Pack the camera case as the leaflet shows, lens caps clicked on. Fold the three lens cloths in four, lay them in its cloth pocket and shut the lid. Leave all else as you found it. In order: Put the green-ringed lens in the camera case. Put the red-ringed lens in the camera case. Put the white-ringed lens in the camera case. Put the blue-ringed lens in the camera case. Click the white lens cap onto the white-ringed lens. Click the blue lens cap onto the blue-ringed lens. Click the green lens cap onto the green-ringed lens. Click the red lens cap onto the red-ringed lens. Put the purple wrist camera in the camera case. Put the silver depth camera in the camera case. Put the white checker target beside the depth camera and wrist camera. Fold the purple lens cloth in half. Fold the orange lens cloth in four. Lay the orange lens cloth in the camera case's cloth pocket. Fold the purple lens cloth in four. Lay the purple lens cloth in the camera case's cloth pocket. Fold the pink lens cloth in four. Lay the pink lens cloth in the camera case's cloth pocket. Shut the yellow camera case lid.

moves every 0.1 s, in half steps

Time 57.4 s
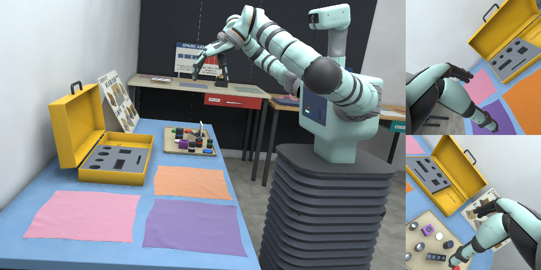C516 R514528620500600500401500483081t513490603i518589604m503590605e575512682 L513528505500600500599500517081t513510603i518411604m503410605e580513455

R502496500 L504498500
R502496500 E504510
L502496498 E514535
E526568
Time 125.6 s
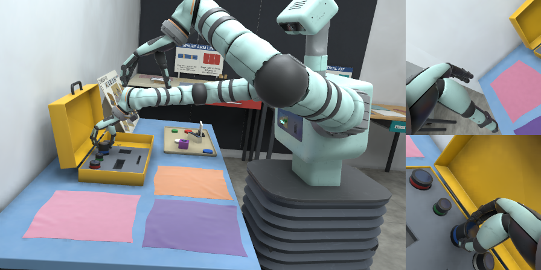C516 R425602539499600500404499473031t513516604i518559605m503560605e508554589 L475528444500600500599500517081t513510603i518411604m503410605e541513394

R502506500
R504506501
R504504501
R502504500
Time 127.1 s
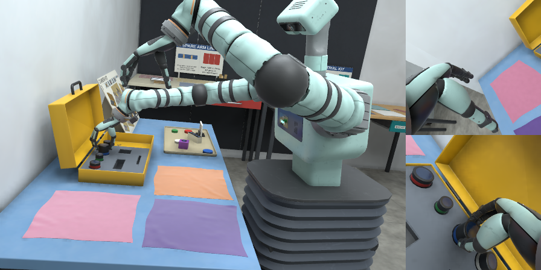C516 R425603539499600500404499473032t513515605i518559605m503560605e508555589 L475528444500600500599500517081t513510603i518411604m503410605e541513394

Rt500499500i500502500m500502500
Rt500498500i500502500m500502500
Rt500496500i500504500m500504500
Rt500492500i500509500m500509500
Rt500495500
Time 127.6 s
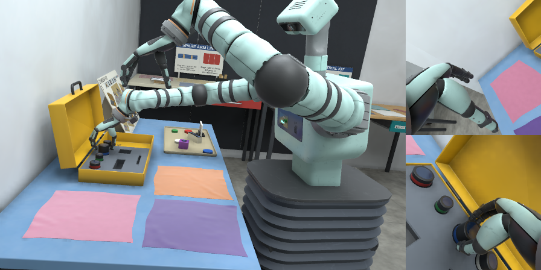C516 R425604539499600500404499473046t513508605i518567605m503568605e508555589 L475528444500600500599500517081t513510603i518411604m503410605e541513394

Ri500506500
hold
hold
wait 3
R502496498e503524486
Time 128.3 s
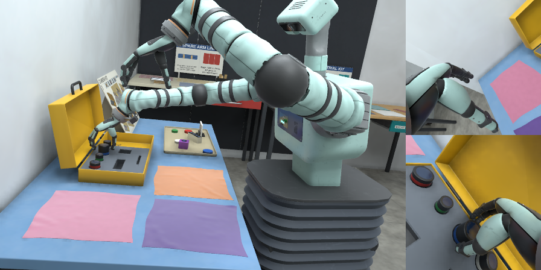C516 R425604539499600500404499473051t513507605i518571605m503571605e508555589 L475528444500600500599500517081t513510603i518411604m503410605e541513394

Re508544479
Re508546477
Re509544473
R502494500t500499500i500502500m501502500e507538473
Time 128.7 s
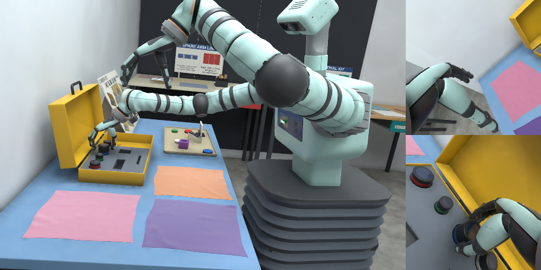C516 R425603539499600500404499473051t513507605i518571605m503571605e510564585 L475528444500600500599500517081t513510603i518411604m503410605e541513394

R502484500e501516482
R504472499e495496493
R502454498500500500500e491482496
R504442503500500498500
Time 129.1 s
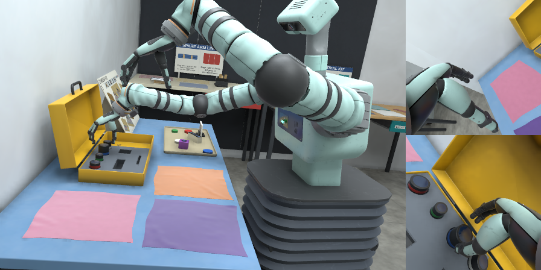C516 R425598539499600500404499473054t513506605i518573605m504573605e510565584 L475528444500600500599500517081t513510603i518411604m503410605e541513394

R512440512
R520444524500498500500
R533462543500494500500
R545480557500492498500
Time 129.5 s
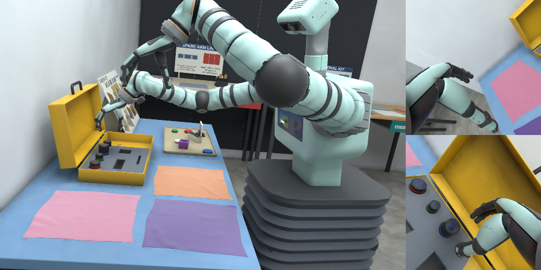C516 R430587546499600500405499470054t513506605i518573605m504573605e512562591 L475528444500600500599500517081t513510603i518411604m503410605e541513394

R551492566500492498500
R553496569500492498500
R553498569500492498500
R552498570500492498500
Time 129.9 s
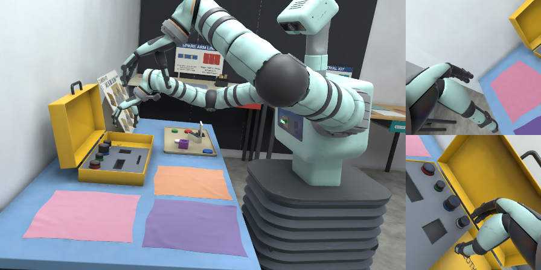C516 R442586561500600500407500464054t513506605i518573605m504573605e522562606 L475528444500600500599500517081t513510603i518411604m503410605e541513394

R554498571498492500500
R555498569498492500500
R555498569500492498500
R554498571500490498500
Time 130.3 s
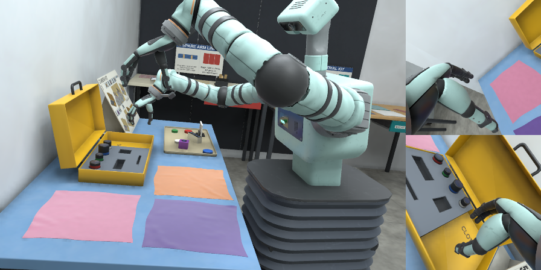C516 R453586577499600500409499459054t513506605i518573605m504573605e536559620 L475528444500600500599500517081t513510603i518411604m503410605e541513394

R552498570500490498500e560490541
R553498569500492498500
R555500569500492498500
R555498569500492498500
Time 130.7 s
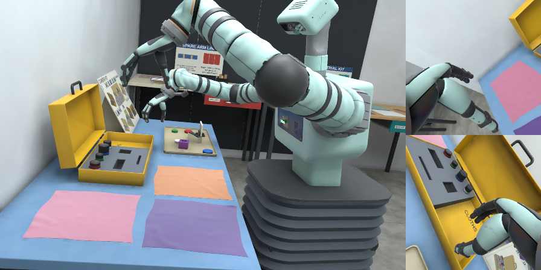C516 R463586590499600500412499453054t513506605i518573605m504573605e550556629 L475528444500600500599500517081t513510603i518411604m503410605e541513394

R555498569500492498500
R554498571500492498500e558502517
R554498571500492498500
R555500569502492500500
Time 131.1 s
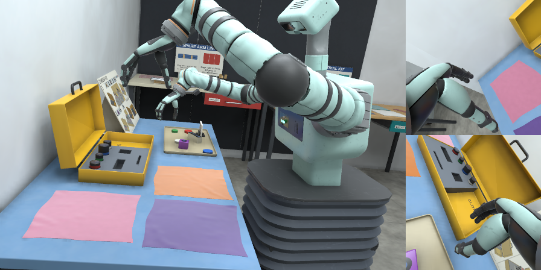C516 R477586607499600500415499447054t513506605i518573605m504573605e564556633 L475528444500600500599500517081t513510603i518411604m503410605e541513394

R553500569502492500500
R551502564500492498500
R543516555500494498500
R533532543500496498500
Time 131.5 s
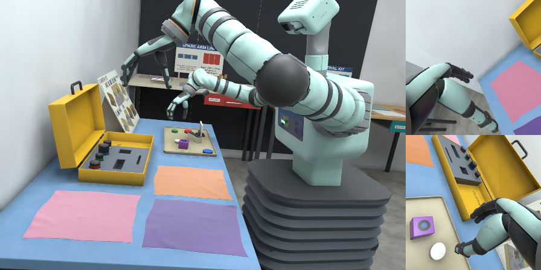C516 R486588619499600500418499443054t513506605i518573605m504573605e575558634 L475528444500600500599500517081t513510603i518411604m503410605e541513394

R522552526
R512564512
R506564503e501544484
R502554500e499540484
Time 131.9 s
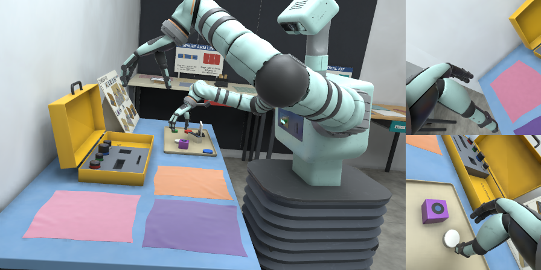C516 R489603623500600499419500442054t513506605i518573605m504573605e578566631 L475528444500600500599500517081t513510603i518411604m503410605e541513394

R502540498
R502524498
R504512499
hold
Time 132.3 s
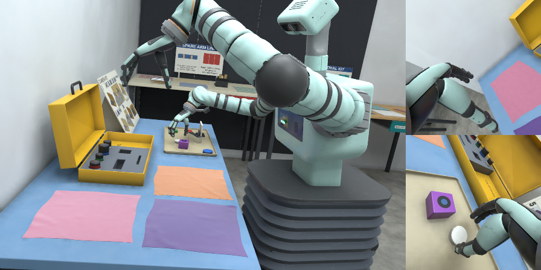C516 R489609623500600500419500442054t513506605i518573605m504573605e578571629 L475528444500600500599500517081t513510603i518411604m503410605e541513394

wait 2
R502498498
R502502498
R502504498
R502506498
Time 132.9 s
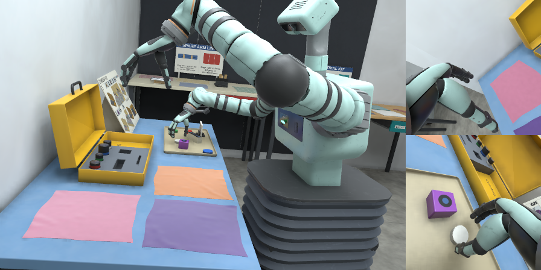C516 R489610623500600500419500442054t513506605i518573605m504573605e578571629 L475528444500600500599500517081t513510603i518411604m503410605e541513394

R502508498
R502508498
R502506498
R500506498502498500500
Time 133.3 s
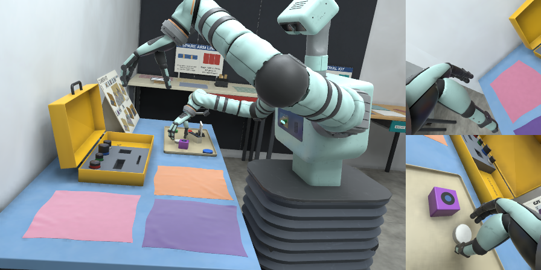C516 R489612623500600500419500442054t513506605i518573605m504573605e578573628 L475528444500600500599500517081t513510603i518411604m503410605e541513394

R500508498
R502508498
R502506498
R502506498
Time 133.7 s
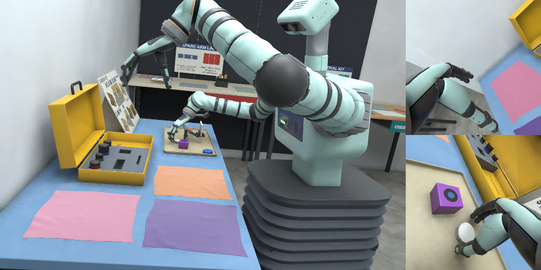C516 R489615623500600500419500441054t513506605i518573605m504573605e578574628 L475528444500600500599500517081t513510603i518411604m503410605e541513394

R502506498
R502504498
hold
hold
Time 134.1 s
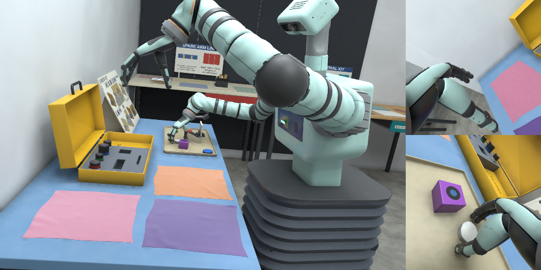C516 R489616623500600500419500441054t513506605i518573605m504573605e578575627 L475528444500600500599500517081t513510603i518411604m503410605e541513394

R502496498t500502500i500498500m500498500
Rt500505500i500495500m500495500
Ri500495500
Rt500504500i500495500m500495500
Rt500504500i500495500m500495500
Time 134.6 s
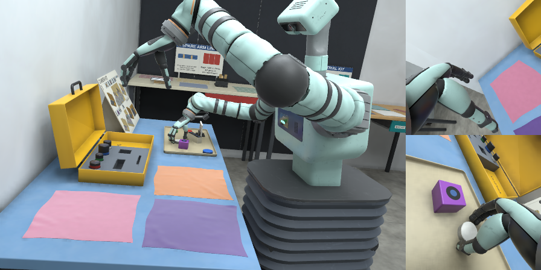C516 R489616623500600500419500441043t513511605i518567605m504567605e578575627 L475528444500600500599500517081t513510603i518411604m503410605e541513394

Rt500504500i500495500m500495500
Rt500504500i500495500m500495500
Rt500504500i500495500m500495500
Rt500504500i500495500m500495500
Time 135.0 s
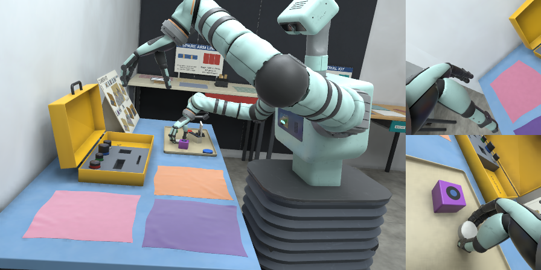C516 R489616623500600500419500441033t513515605i518561605m504561605e578575627 L475528444500600500599500517081t513510603i518411604m503410605e541513394

Rt500499500i500495500m500497500
Rt500503499i500498499m500499499
Rt501512498i499495499m500497499
Rt502521495i499491497m500495498
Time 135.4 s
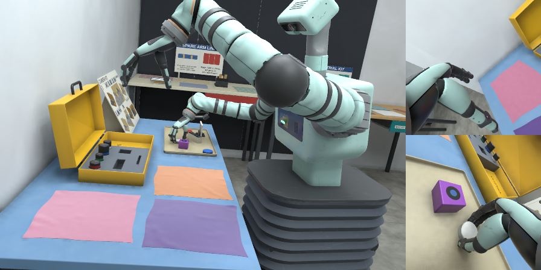C516 R489616623500600500419500441031t513516604i518559605m504560605e578575627 L475528444500600500599500517081t513510603i518411604m503410605e541513394

Rt502522495i499488497m500494498
Rt501521495i500487497m500492498
hold
hold
